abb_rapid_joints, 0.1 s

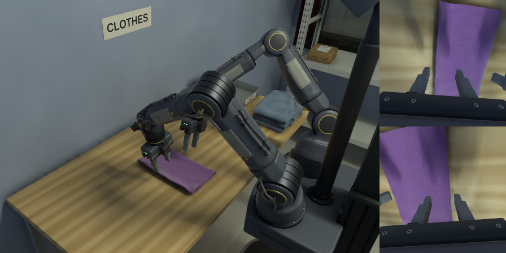R joints -24 49 12 88 -21 49 49, 461 82 73, 1 22 -98, -4 -98 -22, 44. L joints 10 30 6 97 -13 53 0, 477 231 74, -1 -22 -98, -4 -98 22, 50. Torso joints 459. Base. Camera -135 934 842, 48 -68 -55, -80 -59 3
T_ROB_R: MoveAbsJ [-24.4,49.2,11.6,88.0,-20.6,49.0,48.9], vmax, fine, tool0;
T_ROB_R: g_MoveTo 43.5;
T_ROB_L: MoveAbsJ [10.4,30.2,6.0,96.9,-13.3,53.3,0.2], vmax, fine, tool0;
T_ROB_L: g_MoveTo 49.6;
Set_torso [459.2];
Set_base [0.0,0.0,0.0];

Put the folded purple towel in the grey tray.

T_ROB_R: MoveAbsJ [-24.1,50.3,11.3,87.8,-20.9,47.6,48.5], vmax, fine, tool0;
T_ROB_L: MoveAbsJ [11.0,30.7,6.1,98.2,-12.9,51.4,-0.2], vmax, fine, tool0;
Set_base [0.0,0.1,0.0];
